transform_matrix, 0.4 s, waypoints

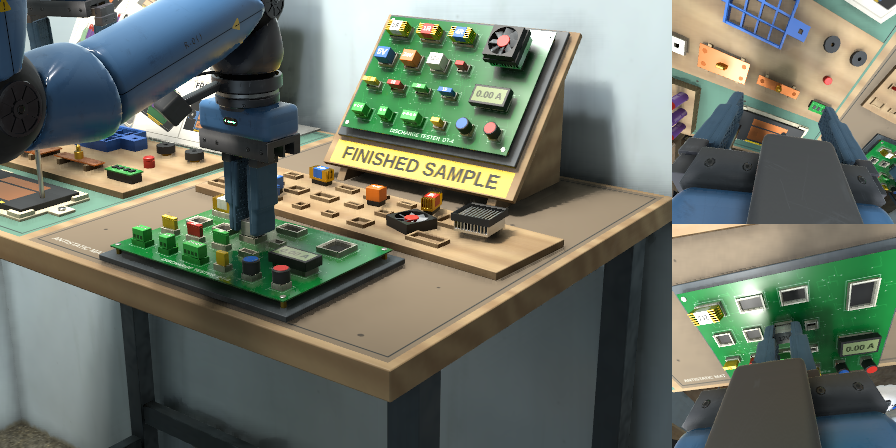R 397 -213 861, 0 1 -100, -9 -100 -1, 18. L 532 174 957, 9 -1 -100, 14 -99 2, 94. Base. Camera -413 -874 1217, 78 53 -33, 56 -83 -2
right matrix: 0.996 -0.092 -0.002 0.397 -0.092 -0.996 0.007 -0.213 -0.003 -0.007 -1.000 0.861; gripper: 0.018
left matrix: 0.986 0.139 0.087 0.532 0.140 -0.990 -0.006 0.174 0.086 0.019 -0.996 0.957; gripper: 0.094
base: 0.000 0.000 0.000

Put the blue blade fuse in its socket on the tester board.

right matrix: 0.996 -0.094 -0.004 0.396 -0.094 -0.996 0.006 -0.214 -0.004 -0.005 -1.000 0.866; gripper: 0.033
left matrix: 0.987 0.139 0.087 0.532 0.140 -0.990 -0.007 0.174 0.085 0.019 -0.996 0.957
